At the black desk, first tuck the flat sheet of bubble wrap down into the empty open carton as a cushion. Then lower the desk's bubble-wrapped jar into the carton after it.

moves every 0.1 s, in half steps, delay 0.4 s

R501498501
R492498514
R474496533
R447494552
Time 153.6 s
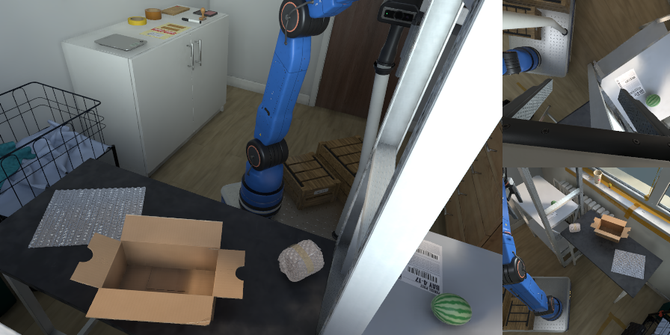C539 R606575422501600500539500408128

R424496560499500501500
R406496556
R396496544
R389498523
R387498504
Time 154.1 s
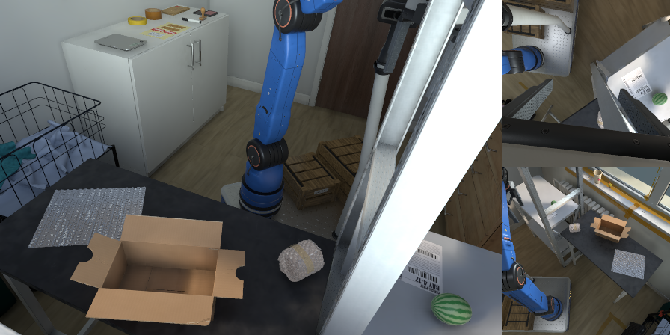C539 R595575431500600500539500408128

R387496487
R387496479
R386498473
R386498473
R385498472
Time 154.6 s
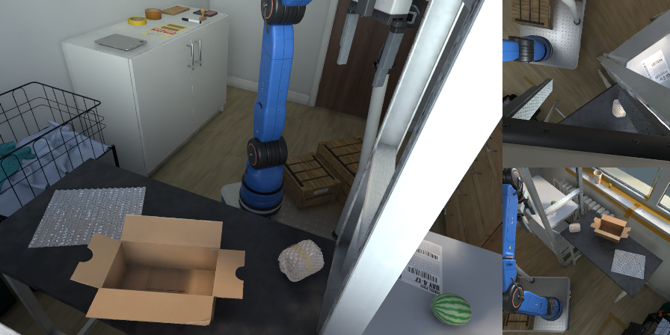C539 R567575435501600500539500408128

R385496472
R385496472
R386498473
R386498473
R385498472
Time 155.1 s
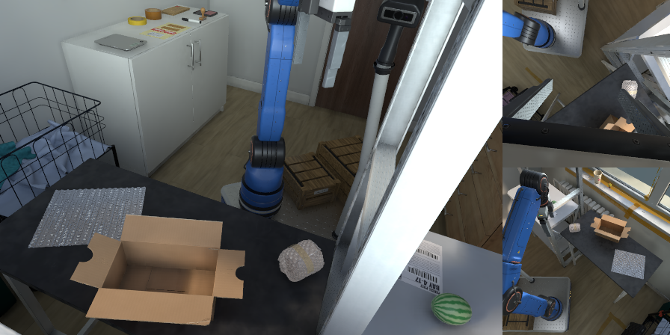C539 R537575428502600500539499408128

R385496472
R385498472
R389498473
R395498473
R413498477499500504500
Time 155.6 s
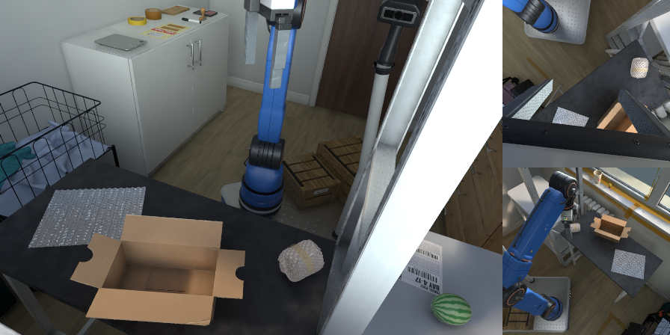C539 R507575421502600500539499408128

R438498484
R465496491
hold
R499496499
hold
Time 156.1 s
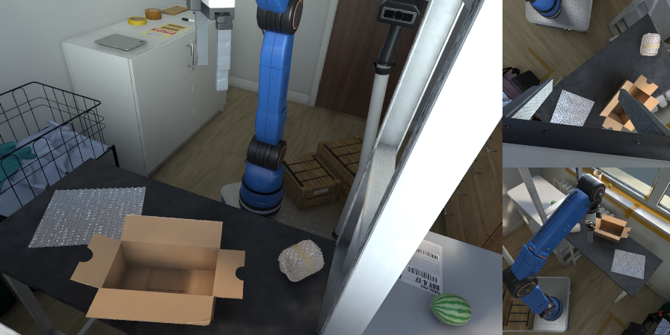C539 R483575415501600499539499408128

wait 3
R503494500
hold
hold
R499500501500500500496
R486512497500502500500
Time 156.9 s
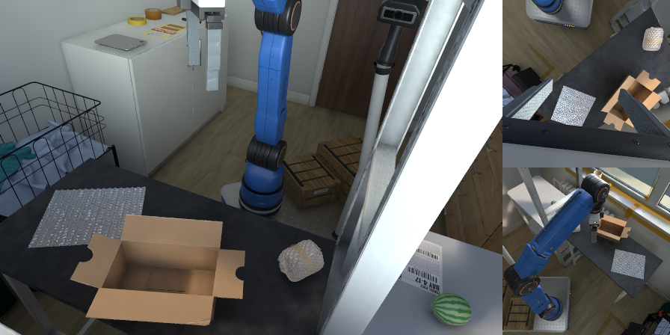C539 R481575415500600499539499408128

R470530493500504500489
R450548488500506500500
R436560485500506500490
R429568481501508501500
R429570481501508501492
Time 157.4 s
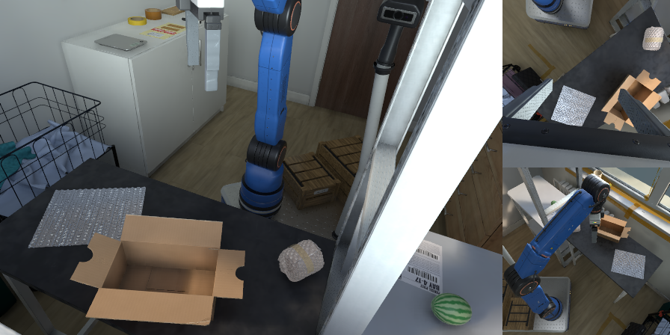C539 R479577414500600499538499407128

R426570481501508501500
R426570481499508501493
R426572481499508501500
R426570481499508501492
R426570481501508501500
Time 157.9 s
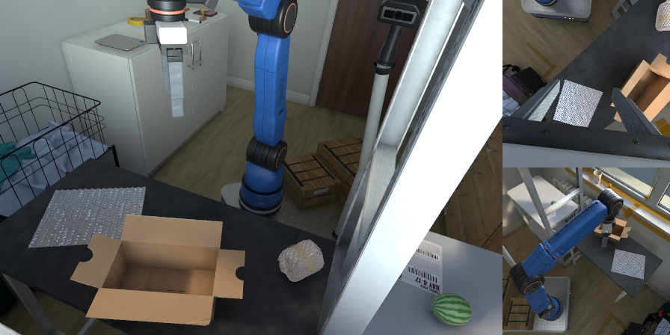C539 R462595409500600500532500405101

R426570481501508501493
R426570481500508503500
R426570481499508501492
R426570481499508501500
R428570483499508501494
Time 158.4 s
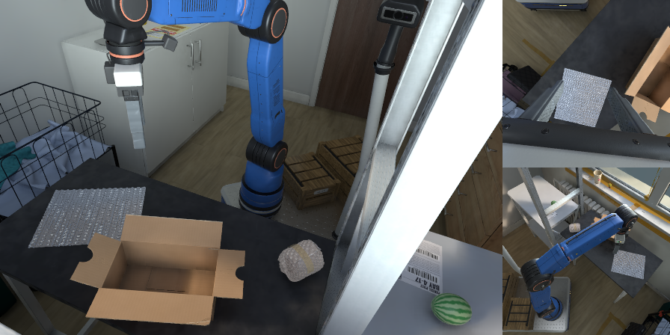C539 R442614404501600500525500403079

R432564484500508503500
R439558485501508501497
R453542488
R469528492499502501500
R486510497499502501500
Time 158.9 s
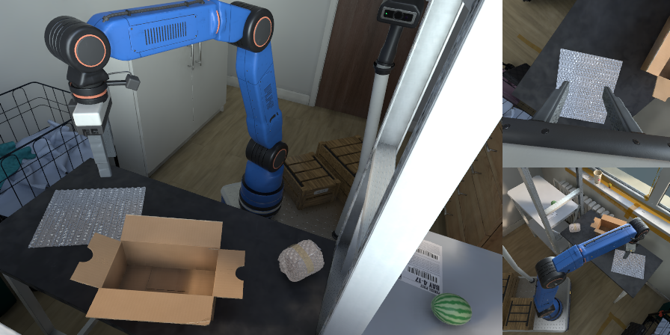C539 R423633399501600500517500402065

hold
R501496501
hold
R500500500
R497516500
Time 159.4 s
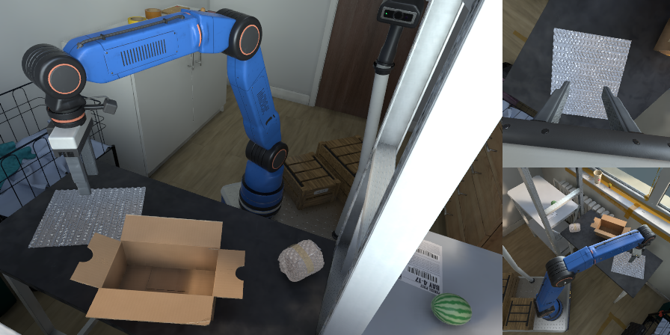C539 R414642396500600500514500401062

R493536499
R489556497
R489568497
R490570499499498501500
R494564500
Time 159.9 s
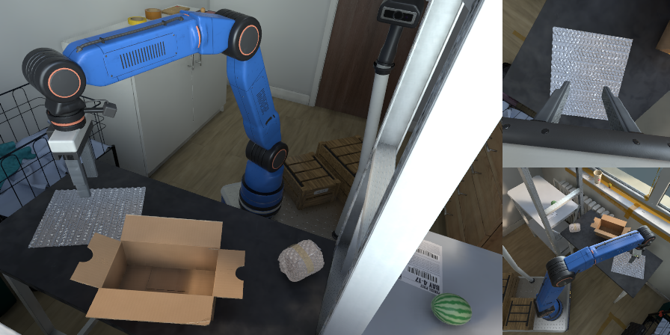C539 R413646396500600500514500401062

R499548501
R500534500
R501514501
hold
R501496501
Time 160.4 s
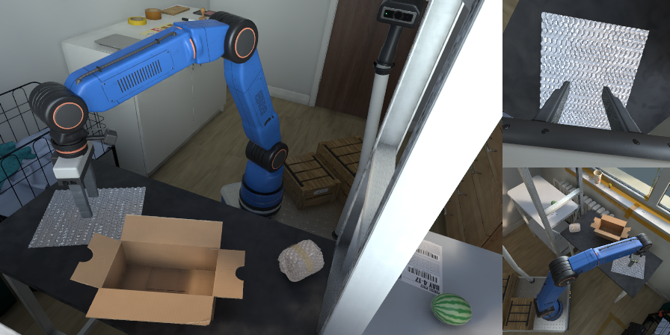C539 R411664395500600500515500401062

hold
hold
R501500501
R501504501
R501508501
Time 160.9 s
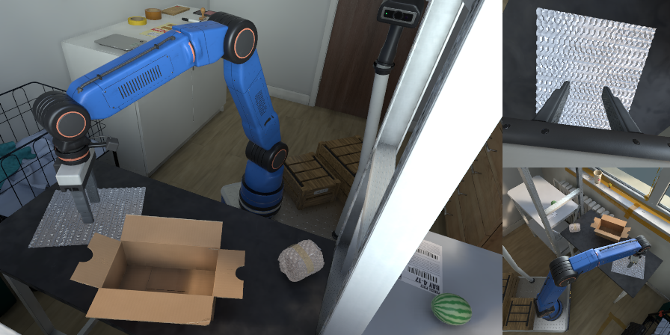C539 R410666395500600500515500401062

R503508500
R501508499
R501496501
hold
hold
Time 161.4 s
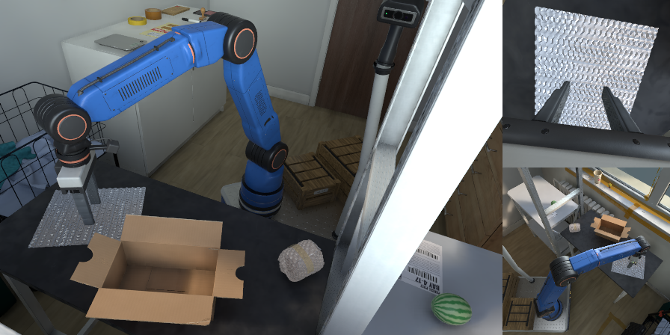C539 R411668396500600500515500401062

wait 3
R500500500500500500492
R500502500500500500490
R500502500500500500490
hold
R501502501500500500495
hold
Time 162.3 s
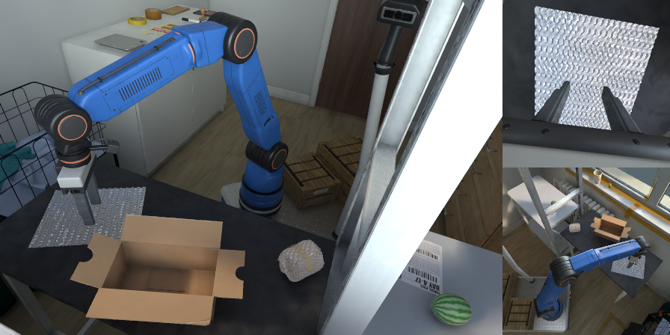C539 R411668396500600500515500401062

hold
R503502500501500501493
hold
R500502500500500500494
hold
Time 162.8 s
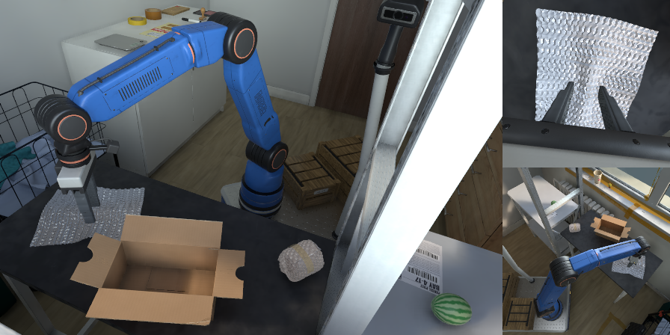C539 R410668396500600499515500401047

R501502501500500500494
hold
R501502501500500500494
hold
R501502501500500500493
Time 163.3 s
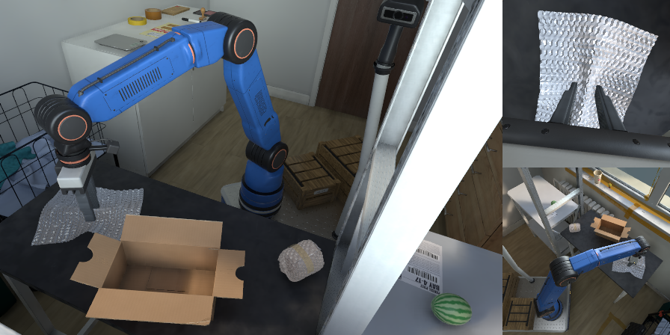C539 R410668395500600500515500401029

hold
R501502501501500499492
R500502500501500499492
hold
hold
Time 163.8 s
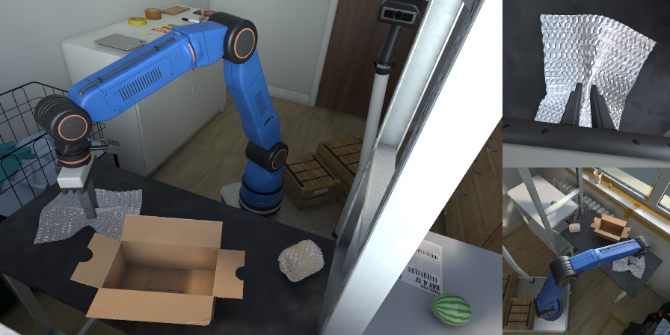C539 R410668395499600499515500401016

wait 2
R500476500
R500446500500498500500
R501412501499486501500
R501394501499474501500
R501384501500468500500
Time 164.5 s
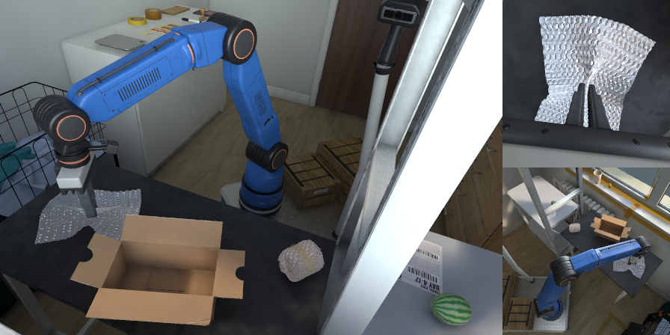C539 R410668395500600500515500401007

R504384499501466499500
R514390491501464499500
R525402480501462501500
R536424468501460501500
R548444460500460500500
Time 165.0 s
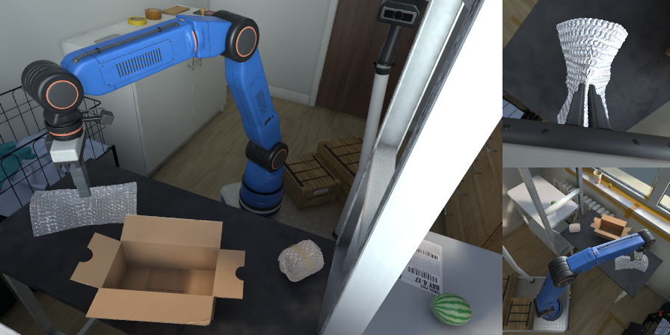C539 R410644395500600499532500405007

R557464450501462499500
R567476442500462500500
R574488435500462500500
R577492432499462499500
R580498430500462497500
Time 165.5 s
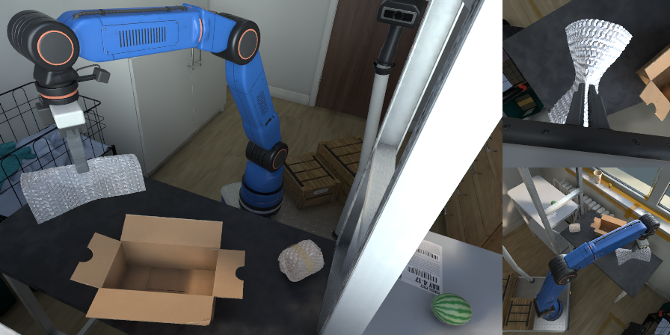C539 R419624388499600500563500422007

R581498431500462500500
R581496431500462500500
R581494431499462499500
R580496430499462499500
R578498431499462499500
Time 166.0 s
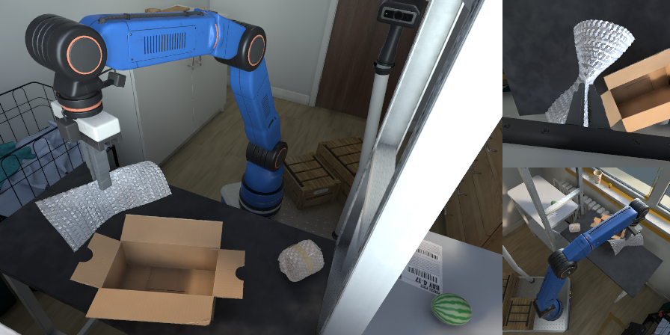C539 R438622371500600500585500448007

R575496434499464499500
R570496440499468499500
R555496455500474500500
R536496471500482500500
R518496487
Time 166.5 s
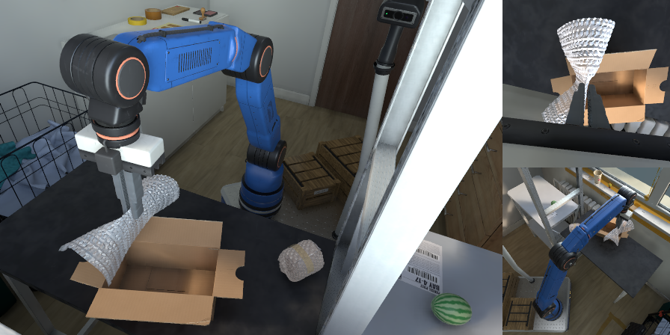C539 R459622352499600500598500480007

R507496498499498499500
hold
hold
R501494501
hold
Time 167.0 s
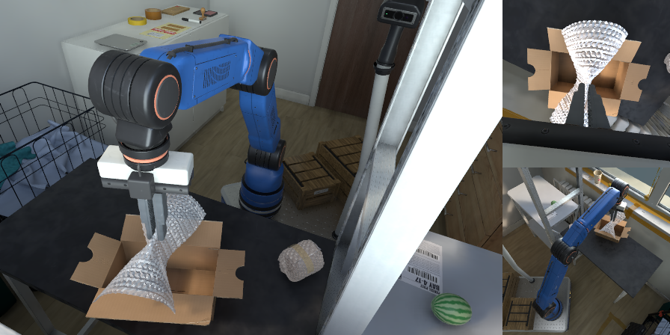C539 R469623344499600500600501496007

hold
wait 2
R500520503500498500500
R500544503
R500566503
R501572504500500500500
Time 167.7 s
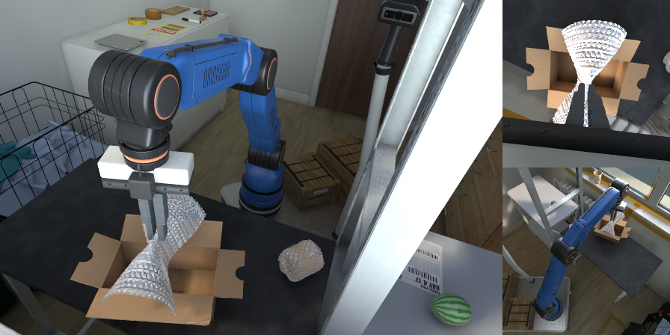C539 R469622343500600499600500496007

R500576503
R501572501
R501570501
R501568501
R500566503
